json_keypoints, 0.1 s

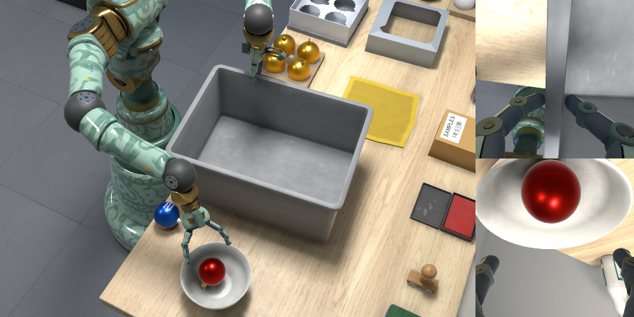R 537 -489 1012, 53 -36 -77, 57 82 0, 80, tips 0 -45 96, 0 46 97. L 437 -57 1081, 0 0 -100, 8 -100 0, 13, tips 0 12 96, 0 -12 97. Camera 834 -908 2036, -28 52 -81, 89 46 -1
{"right": {"points": [474.0, -445.6, 1104.1, 509.0, -530.5, 1012.1, 565.8, -448.1, 1012.1], "thumb": [0.0, -45.1, 96.3], "index": [0.0, 45.9, 97.0]}, "left": {"points": [436.7, -57.0, 1201.0, 437.9, -73.4, 1081.0, 435.1, -40.5, 1081.0], "thumb": [0.0, 12.2, 96.0], "index": [0.0, -11.7, 96.6]}}

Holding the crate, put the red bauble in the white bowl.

{"right": {"points": [466.6, -440.3, 1142.9, 500.7, -526.6, 1051.0, 559.2, -441.6, 1050.8], "thumb": [0.0, -49.3, 96.2], "index": [0.0, 49.0, 97.0]}, "left": {"points": [437.3, -56.6, 1210.3, 438.9, -77.6, 1090.3, 435.3, -35.2, 1090.4], "thumb": [0.0, 20.2, 96.0], "index": [0.0, -19.7, 96.6]}}
